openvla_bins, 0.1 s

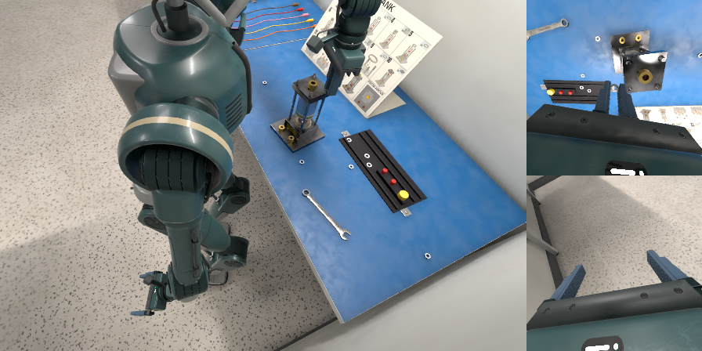R -436 419 988, -86 27 42, 1 -84 55, 110. L 170 -221 703, -7 55 83, -22 -82 52, 14. Base. Camera 1568, 9 -54 -84

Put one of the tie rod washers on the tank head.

128 128 128 128 128 128 255 121 126 129 128 128 128 26 128 128 128
